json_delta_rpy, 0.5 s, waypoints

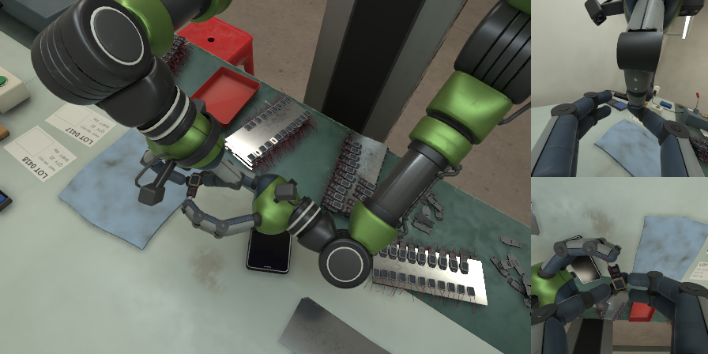R 440 -56 176, -15 -8 -98, 28 -96 3, 20, tips 0 -19 129, 12 18 131, -12 18 131. L 456 -45 162, 57 -81 15, -82 -54 19, 21, tips 0 20 146, 12 -18 147, -12 -19 147. Camera 637 151 621, -49 -25 -84, -56 82 9

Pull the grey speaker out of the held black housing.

{"right": {"position": {"x": 12.1, "y": 6.3, "z": -1.3}, "rotation": {"roll": 3.9, "pitch": -5.9, "yaw": 8.9}, "grip": 0.17, "thumb": {"thumb_x": 0.0, "thumb_y": -0.4, "thumb_z": -0.1}, "index": {"index_x": 0.0, "index_y": 0.6, "index_z": -0.1}, "middle": {"middle_x": 0.0, "middle_y": 0.3, "middle_z": 0.1}}, "left": {"thumb": {"thumb_x": 0.0, "thumb_y": -0.1, "thumb_z": 0.0}, "index": {"index_x": 0.0, "index_y": 0.0, "index_z": -0.1}, "middle": {"middle_x": 0.0, "middle_y": 0.5, "middle_z": -0.1}}}
